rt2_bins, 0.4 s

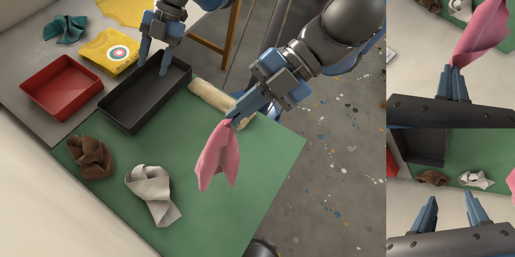R 490 -177 1065, 57 0 -82, -28 94 -19, 50. L 546 93 1155, 70 -33 -63, 4 90 -43, 3. Base. Camera 763 158 1503, -38 -28 -88, -60 80 1

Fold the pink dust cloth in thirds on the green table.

0 128 128 128 128 128 128 119 123 124 131 124 125 129 245 128 128 128
